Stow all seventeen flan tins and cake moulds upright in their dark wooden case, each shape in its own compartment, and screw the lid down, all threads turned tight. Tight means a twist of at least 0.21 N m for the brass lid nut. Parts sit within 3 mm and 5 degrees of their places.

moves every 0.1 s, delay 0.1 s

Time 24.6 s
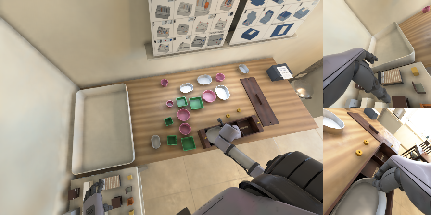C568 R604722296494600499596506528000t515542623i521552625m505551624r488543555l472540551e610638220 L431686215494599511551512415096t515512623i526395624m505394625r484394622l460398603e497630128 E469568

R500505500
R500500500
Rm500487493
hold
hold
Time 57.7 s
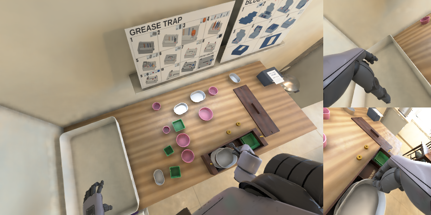C567 R606701265486599494586515548000t514541623i521551626m505551624r488542556l472540552e626605197 L433680215493599511552512415096t515512623i526395624m505394625r484394622l460398603e500624128 E469568

hold
hold
hold
R500505500504502497500
R500511500507503494500
R499518498507503494500i498475487m500485491r500501499l500501499
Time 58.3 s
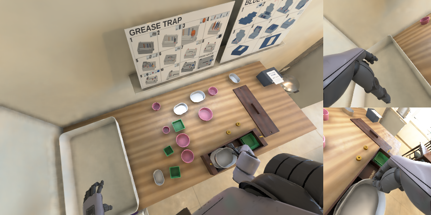C567 R606703265490599499588510547000t514541623i521551626m505551624r488542556l472540552e620608193 L433681215493599510552512415096t515512623i526395624m505394625r484394622l460398603e500624128 E469568

R499521499506502494500
R500522500
R499522499
R501518500
R500513500
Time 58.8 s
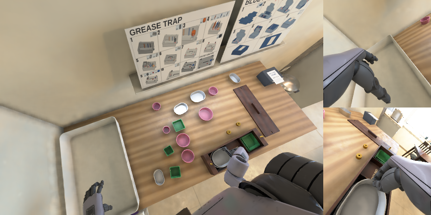C567 R606715265495600504589502546000t514541623i521551626m505551624r488543555l472541551e611617192 L433680215493599511552512415096t515512623i526395624m505394625r484394622l460398603e500624128 E469568

R500506500
hold
hold
hold
R500500500t506529486i498481491m500489494
Rt502510496i499493497m500496498
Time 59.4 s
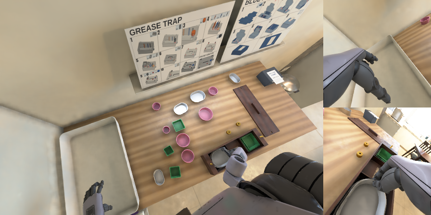C567 R606716265495600504589502546000t514541623i521551626m505551624r488543555l472541551e611618192 L433680215493599511552512415096t515512623i526395624m505394625r484394622l460398603e500624128 E469568

Rt500499500i500501500m500501500
hold
Ri500501500m500501500
Rt500500499m500501500
Rt500498500i500503500m500503500
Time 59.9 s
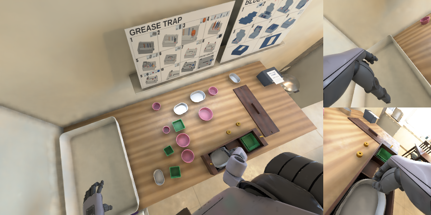C567 R606716265495600504589502546000t514538624i521553626m505553625r488543555l472541551e611618192 L433680215493599511552512415096t515512623i526395624m505394625r484394622l460398603e500624128 E469568

Rt500493500i501511501m500507500r500499503l500499502
Rt500493500i501509499m500507500r500497506l501498505
Rt500496500i501505499r500497506l501497505
Rr500498506l500498505
Rr500500505l500499504
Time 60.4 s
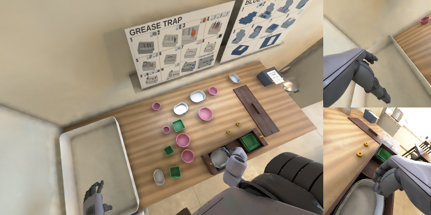C567 R606716265495600504589502546014t514532624i522562625m505560625r489540561l473538555e611618192 L433680215493599511552512415096t515512623i526395624m505394625r484394622l460398603e500624128 E469568

R500498500l500500503
R500486500t501500501
R500474500m500501501
R500471500
R500476500
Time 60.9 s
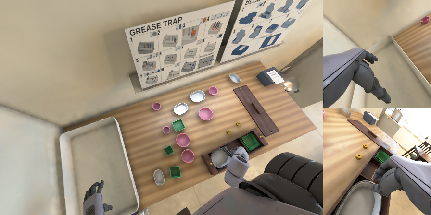C567 R606709265495600504589502546015t515532625i522562625m505561625r489540566l473537559e614613190 L433680215493599511552512415096t515512623i526395624m505394625r484394622l460398603e500624128 E469568

R500485500
R500493500
hold
hold
hold
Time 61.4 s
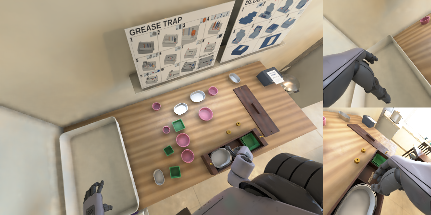C567 R606703265495600504589502546015t515532625i522562625m505562626r489540566l473537559e616610190 L433680215493599511552512415096t515512623i526395624m505394625r484394622l460398603e500624128 E469568

R493501512500499499500
R486502525501499498500
R478504540501498498500
R474505549501497497500
R470505556502496495500
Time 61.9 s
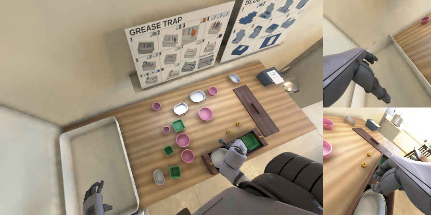C567 R599704277497600505588500548015t515532625i522562625m505562626r489540566l473537559e612619194 L433680215493599510552512415096t515512623i526395624m505394625r484394622l460398603e500624128 E469568

R468504557502495494500
R468504556502494494500
R469504557503493494500
R470505556503493493500
R469505556504493493500
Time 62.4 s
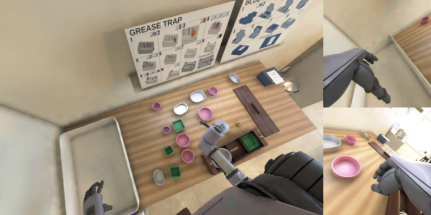C567 R583707307507599509582489557015t515532625i522562625m505562626r489541566l473537559e594640213 L433680215493599511552512415096t515512623i526395624m505394625r484394622l460398603e500624128 E469568

R468505556504494493500
R468505556504494494500
R469505556504494495500
R470505556503495495500
R471505553503496496500
